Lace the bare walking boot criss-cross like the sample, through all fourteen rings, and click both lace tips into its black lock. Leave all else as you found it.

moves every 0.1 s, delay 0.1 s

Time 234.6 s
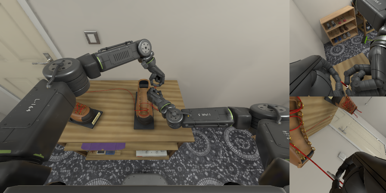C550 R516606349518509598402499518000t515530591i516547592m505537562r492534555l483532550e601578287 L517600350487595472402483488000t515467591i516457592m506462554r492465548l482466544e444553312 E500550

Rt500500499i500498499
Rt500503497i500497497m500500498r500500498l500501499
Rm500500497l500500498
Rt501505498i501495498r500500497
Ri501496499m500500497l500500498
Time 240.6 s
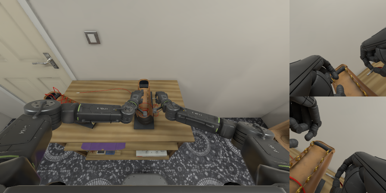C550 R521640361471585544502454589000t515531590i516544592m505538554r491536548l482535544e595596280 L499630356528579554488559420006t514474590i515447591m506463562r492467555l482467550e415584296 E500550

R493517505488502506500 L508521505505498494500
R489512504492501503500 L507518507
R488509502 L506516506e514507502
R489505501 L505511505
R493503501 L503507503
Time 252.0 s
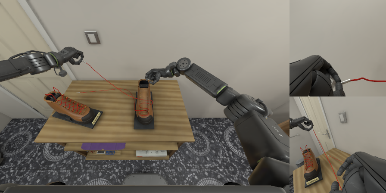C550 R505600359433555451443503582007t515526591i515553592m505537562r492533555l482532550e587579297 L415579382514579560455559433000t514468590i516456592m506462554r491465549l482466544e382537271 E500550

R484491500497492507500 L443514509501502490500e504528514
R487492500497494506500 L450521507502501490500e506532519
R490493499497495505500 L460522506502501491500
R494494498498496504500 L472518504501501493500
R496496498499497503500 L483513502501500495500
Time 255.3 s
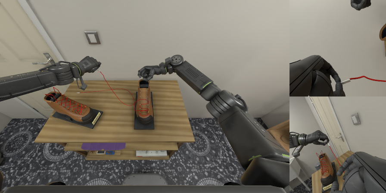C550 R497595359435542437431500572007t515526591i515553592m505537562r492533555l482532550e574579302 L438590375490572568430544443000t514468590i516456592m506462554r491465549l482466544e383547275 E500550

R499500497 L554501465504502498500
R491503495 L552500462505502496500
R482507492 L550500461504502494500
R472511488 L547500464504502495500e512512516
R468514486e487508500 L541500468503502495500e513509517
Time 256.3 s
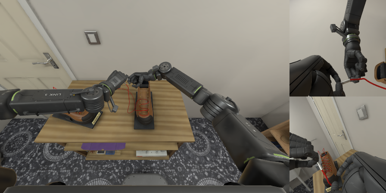C550 R482602352435542437431500572007t515526591i515553592m505537562r492533555l482532550e570583301 L475590350496565576431553451000t514468590i516456592m506462554r491465549l482466544e390556285 E500550

L501499499
hold
hold
hold
hold
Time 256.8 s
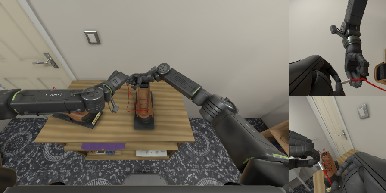C550 R481602352435542437431500572007t515526591i515553592m505537562r492533555l482532550e569584301 L476590350497565575431553451000t514468590i516456592m506462554r491465549l482466544e390556285 E500550

L500500499
L500501499
hold
hold
hold
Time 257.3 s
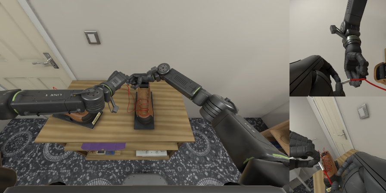C550 R481602352435542437431500572007t515526591i515553592m505537562r492533555l482532550e569584301 L475590350497566575431553451000t514468590i516456592m506462554r491465549l482466544e390556285 E500550

hold
R500500496
R499501493
R498503491
R498503490
R498503492
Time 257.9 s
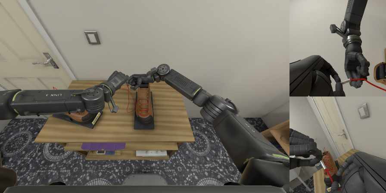C550 R481603350435542437431500572007t515526591i515553592m505537562r492533555l482532550e570585301 L475590350497566575431553451000t514468590i516456592m506462554r491465549l482466544e390556285 E500550

R499502494
R500501496
hold
hold
hold
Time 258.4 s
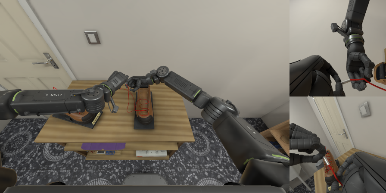C550 R480604348435542437431500572007t515526591i515553592m505537562r492533555l482532550e571586300 L475590350497566575431553451000t514468590i516456592m506462554r491465549l482466544e390556285 E500550

Rt500504500i501495500
hold
Ri501495500
Rt500503500i500495500
Ri500495500
Rt500503500i500495500
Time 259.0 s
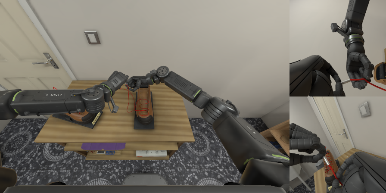C550 R480604348435542437431500572000t515530591i516546592m505537562r492533555l482532550e571586300 L475590350497566575431553451000t514468590i516456592m506462554r491465549l482466544e390556285 E500550

Rt500504500i501495499
Rt500504500i501495499
Rt500505499i501495498
Rt500501499i500498499
Rt500504497i500496497m500500499r500501500
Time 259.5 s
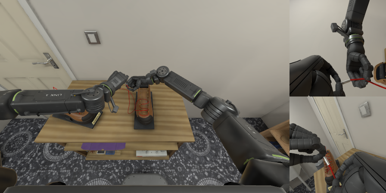C550 R480604348435542437431500572000t515532592i516543593m505537562r492533555l482532550e571586300 L475590350497566575431553451000t514468590i516456592m506462554r491465549l482466544e390556285 E500550

Rt500506496i501494495m500500497r500500498l500501498
Ri501494496l501500498
Rm500500497r500500497l501500498
Rm500500497l501500498
Rr500500498
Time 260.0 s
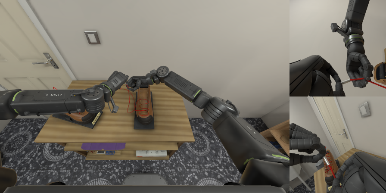C550 R480604348435542437431500572000t515532591i516543592m506537559r492533552l483533547e571586300 L475590350497566575431553451000t514468590i516456592m506462554r491465549l482466544e390556285 E500550

Rm500500497r500500498l500500498
Rr500500498
Rm500500498l500501498
Rm500500498r500501499
hold
Rr499501499l500501499
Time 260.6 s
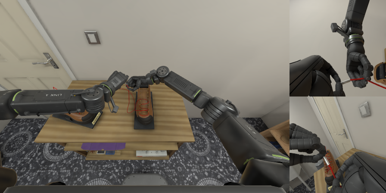C550 R480604348435542437431500572000t515532591i516543592m506537555r492534550l482534544e571586300 L475590350497566575431553451000t514468590i516456592m506462554r491465549l482466544e390556285 E500550

hold
Rr500501499
Rr500501499
Li501504498r500499499
Lt500499499i500502499
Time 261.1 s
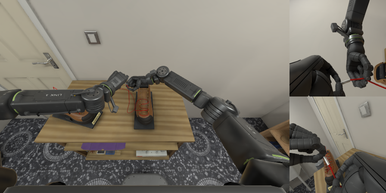C550 R480604348435542437431500572000t515532591i516543592m506537554r492535548l482535544e571586300 L475590350497566575431553451000t514468590i516456592m506462554r491465549l482466544e390556285 E500550

Lt500501500i500499500r500501500
Lr500501501
Lt500502500i500497500
Lt500505500i499493500m500501502r500500502l500500501
Lt500506500i499492500m500501504r500501504l500501503
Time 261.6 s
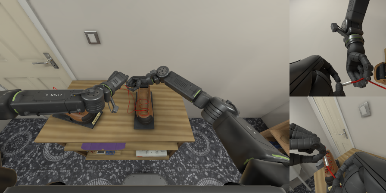C550 R480604348435542437431500572000t515532591i516543592m506537554r492535548l482535543e571586300 L475590350497566575431553451000t514469590i516455592m506462555r491465549l482466544e390556285 E500550

Lt500503500m499500505
Lm499500505r500500504l500500503
Lr500500502
Lr500500502
Lm500500501l500500501
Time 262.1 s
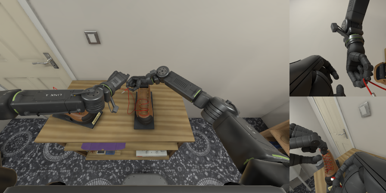C550 R480604348435542437431500572000t515532591i516543592m506537554r492535548l482535543e571586300 L475590350497566575431553451006t514474590i515447592m505463561r491466554l481466548e390556285 E500550

Lm500500501
hold
Ll501500501
L500497496
R501499499501500500500 L498495494
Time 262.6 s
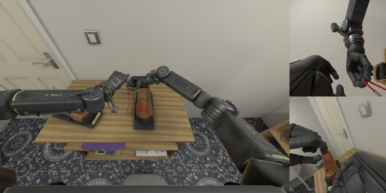C550 R480604348435542437431500572000t515532591i516543592m506537554r492535548l482535543e571586300 L475590350497566575431553451006t514474590i515447592m505463562r491466555l482466549e390556285 E500550

R501498499503498498500 L498493491501500501500l500501500
R501498499506495496500 L498493489502501502500
R501497499509491494500 L500497488503502505500l500501501
R501496499511489492500 L502502488505502508500
R501495499512488491500 L505508489507503512500
